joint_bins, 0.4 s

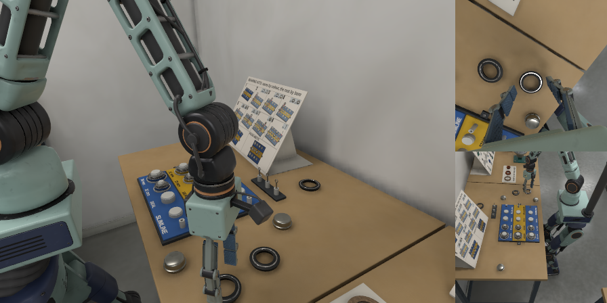R joints 29 28 -14 126 14 28 -8, 321 -254 31, 0 0 -100, -71 -70 0, 77. Torso joints 392. Base. Camera 188 -591 435, 39 83 -40, 89 -45 -6

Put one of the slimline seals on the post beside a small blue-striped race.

132 137 133 128 132 118 124 142 128 128 128 128
